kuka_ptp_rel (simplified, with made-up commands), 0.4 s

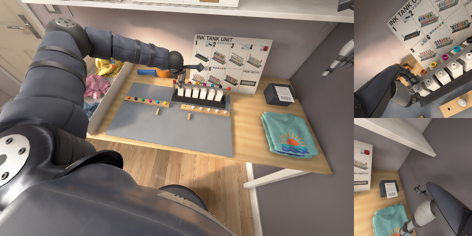R joints 97 34 -80 72 -123 88 -118, 701 -259 342, 0 0 -100, 89 -46 0, 96, tips 15 -12 123, 21 106 124, 4 106 125, -13 107 122, -28 104 102. L joints 98 46 -118 97 52 -57 85, 618 266 129, 0 0 -100, -96 -29 0, 28, tips 15 -26 125, 24 -70 125, 6 -68 125, -10 -41 64, -22 -40 57. Torso joints 720. Base. Head 27 56. Camera 114 33 620, 50 25 -83, 46 -89 0

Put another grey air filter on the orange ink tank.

R: PTP_REL {A1 -0.09, A2 -0.12, A3 -0.04, A4 -0.27, A5 -0.02, A6 -0.15, A7 -0.10}
L: PTP_REL {A1 -1.66, A2 -9.83, A3 1.98, A4 2.13, A5 0.88, A6 -17.10, A7 21.92}
L: GRIP(28.9)
L: SET_thumb({thumb_x 0.0, thumb_y 1.5, thumb_z -0.1})
L: SET_middle({middle_x 0.0, middle_y -1.2, middle_z -0.2})
L: SET_ring({ring_x 0.0, ring_y 1.3, ring_z 1.2})
L: SET_little({little_x 1.0, little_y 0.6, little_z 1.6})
